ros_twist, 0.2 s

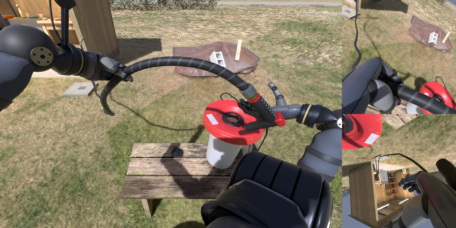R 214 -597 1064, 86 -44 27, 49 51 -71, 85, tips 15 -3 124, 21 97 125, 4 97 125, -12 98 121, -28 97 106. L 497 -266 1159, -34 -78 -52, -94 28 19, 2, tips 1 -32 122, 21 -47 123, 3 -51 125, -11 -69 121, -19 -97 104. Head -45 39. Camera 115 -62 1338, 55 -55 -63, -70 -71 0

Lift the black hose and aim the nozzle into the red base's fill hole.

right_twist: {linear: {x: 0.000, y: 0.000, z: 0.000}, angular: {x: 0.00, y: 0.00, z: 0.00}}
right_gripper: {position: 0.084}
right_thumb: {thumb_x: 0.000, thumb_y: 0.000, thumb_z: 0.000}
right_index: {index_x: 0.000, index_y: 0.000, index_z: 0.000}
right_middle: {middle_x: 0.000, middle_y: 0.000, middle_z: 0.000}
right_ring: {ring_x: 0.000, ring_y: 0.000, ring_z: 0.000}
right_little: {little_x: 0.000, little_y: 0.000, little_z: 0.000}
left_twist: {linear: {x: 0.000, y: 0.000, z: 0.000}, angular: {x: 0.00, y: 0.00, z: 0.00}}
left_gripper: {position: 0.000}
left_thumb: {thumb_x: 0.000, thumb_y: 0.000, thumb_z: 0.000}
left_index: {index_x: 0.000, index_y: 0.000, index_z: 0.000}
left_middle: {middle_x: 0.000, middle_y: 0.000, middle_z: 0.000}
left_ring: {ring_x: 0.000, ring_y: 0.000, ring_z: 0.000}
left_little: {little_x: 0.000, little_y: 0.000, little_z: 0.000}
head: {pan: 0.00, tilt: 0.00}
